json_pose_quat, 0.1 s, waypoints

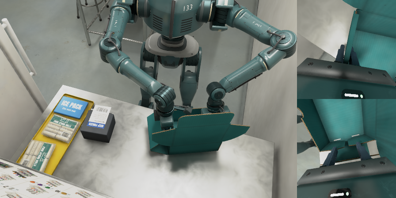R 540 28 101, -1 7 -100, 97 23 1, 59. L 499 242 37, 35 17 -92, 22 -97 -9, 15. Base. Camera 1072 44 1005, -59 -10 -80, -15 99 -1
{"right": {"position": [0.540, 0.028, 0.101], "rotation": [0.025, -0.621, -0.783, -0.025], "gripper": 0.059}, "left": {"position": [0.499, 0.242, 0.037], "rotation": [0.067, -0.975, -0.102, -0.186], "gripper": 0.015}, "base": [0.000, 0.000, 0.000]}

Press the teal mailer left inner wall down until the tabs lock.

{"right": {"position": [0.540, 0.027, 0.093], "rotation": [0.028, -0.621, -0.783, -0.020], "gripper": 0.060}, "left": {"position": [0.501, 0.243, 0.035], "rotation": [0.061, -0.973, -0.108, -0.197], "gripper": 0.033}}
